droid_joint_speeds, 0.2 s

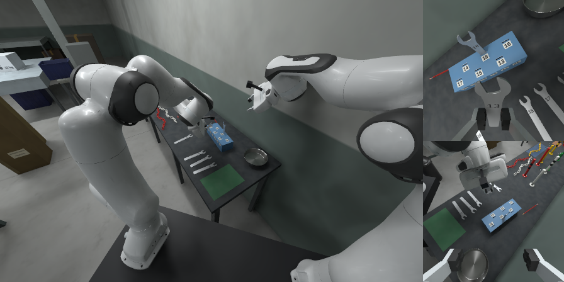R joints 26 13 -1 99 49 55 84, 644 10 365, 3 69 -72, 99 6 11, 80. L joints 14 7 -3 133 64 23 56, 624 261 176, 38 -41 -83, -92 -28 -29, 19. Camera -84 22 741, 71 20 -68, 27 -96 0

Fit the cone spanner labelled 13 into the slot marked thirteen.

[0.00, 0.00, 0.00, 0.00, 0.00, 0.00, 0.00, 0.00, -0.10, 0.10, 0.20, -0.21, 1.59, 0.19, -0.56, 1.00]
